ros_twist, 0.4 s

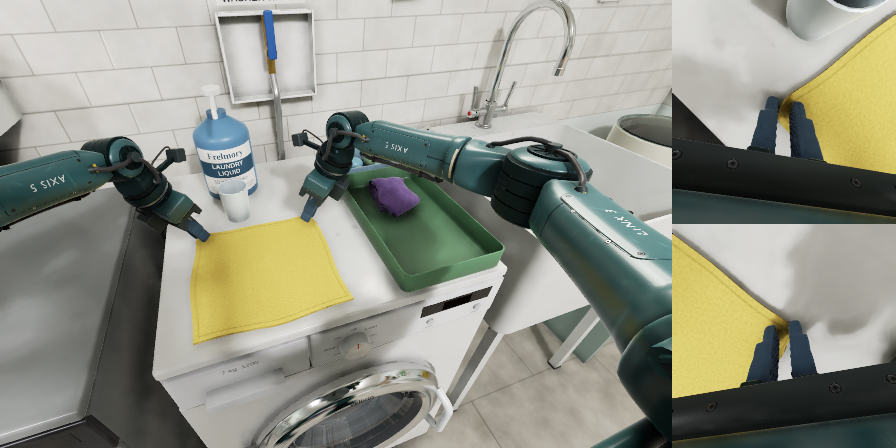R 640 -163 867, 21 33 -92, 74 -67 -7, 12. L 651 61 867, 18 -34 -92, -79 -62 7, 14. Base. Head -20 39. Camera 108 -30 1278, 73 -27 -63, -34 -94 0

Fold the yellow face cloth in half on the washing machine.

right_twist: {linear: {x: -0.012, y: 0.010, z: 0.000}, angular: {x: -0.01, y: 0.01, z: 0.00}}
right_gripper: {position: 0.006}
left_twist: {linear: {x: -0.015, y: -0.012, z: 0.002}, angular: {x: 0.00, y: -0.02, z: 0.00}}
left_gripper: {position: 0.007}
cmd_vel: {linear: {x: 0.000, y: 0.000}, angular: {z: 0.000}}
head: {pan: 0.00, tilt: 0.00}
